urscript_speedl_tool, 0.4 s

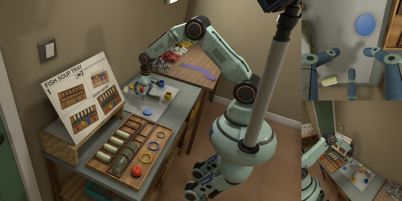R 37 779 1207, -1 100 -1, -81 -1 -59, 57, tips 0 -36 147, 31 18 146, -31 18 147. Base. Camera 885, 6 56 83, 99 -11 0

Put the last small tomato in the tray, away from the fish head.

speedl(in_tool([-0.222, -0.164, 0.008, 0.00, 0.00, 0.02]), a=5)
rq_move(153)
set_thumb([0.000, 0.000, 0.000])
set_index([0.000, 0.000, 0.000])
set_middle([0.000, 0.000, 0.000])
set_base([0.000, 0.000, 0.000])
